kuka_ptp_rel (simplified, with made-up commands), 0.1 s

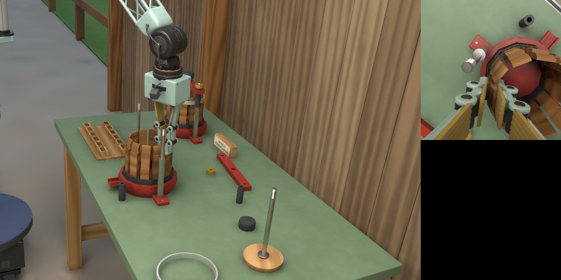R joints -12 60 73 4 46 92, 967 212 167, 0 5 -100, -99 -12 0, 13. Torso joints 239. Base. Camera 1955 -820 832, -57 72 -40, 76 65 9

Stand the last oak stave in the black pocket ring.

PTP_REL {A1 -0.02, A2 0.06, A3 0.00, A4 -0.02, A5 -0.06, A6 0.02}
GRIP(0.0)
